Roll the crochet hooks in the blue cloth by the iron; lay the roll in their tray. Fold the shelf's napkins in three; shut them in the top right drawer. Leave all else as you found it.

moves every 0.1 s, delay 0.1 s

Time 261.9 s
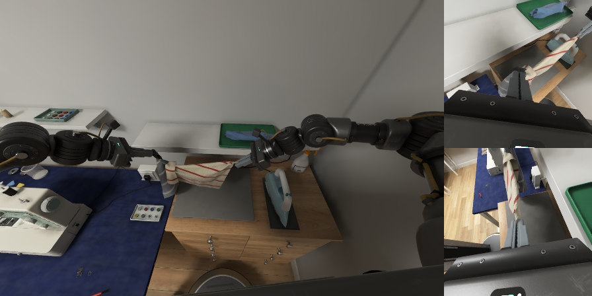C545 R514617344424565505506500600002e622556315 L431605348558564550565500424001e348554269 E495545

hold
hold
hold
hold
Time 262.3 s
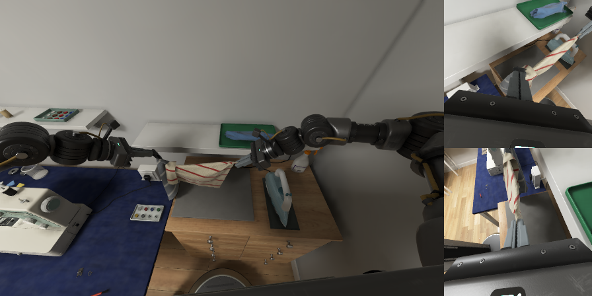C545 R514617344424564505506500600002e622556315 L431604348558564550565500424001e347554269 E495545

hold
hold
hold
hold
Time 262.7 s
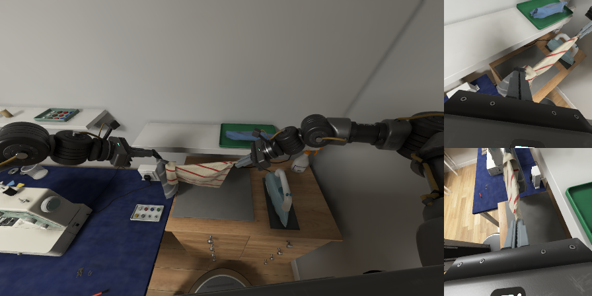C545 R514617344424565505506500600002e622556315 L431605348558564550565500424001e347554269 E495545

hold
hold
hold
hold
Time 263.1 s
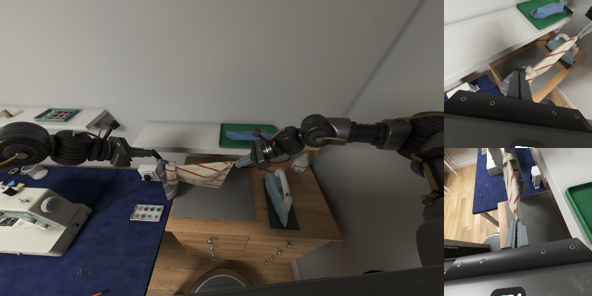C545 R514617344424564505506500600002e622556315 L431605348558564550565500424001e347554269 E495545

hold
hold
hold
hold
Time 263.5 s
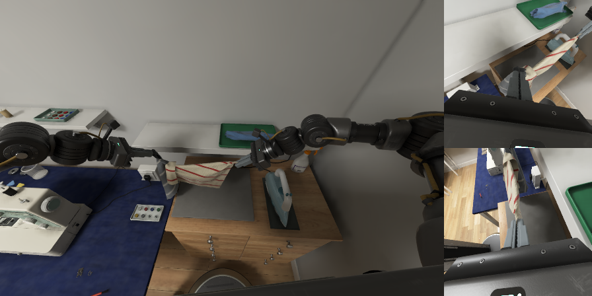C545 R514617344424564505506500600002e622556315 L431605348558564550565500424001e347554269 E495545

hold
hold
hold
hold
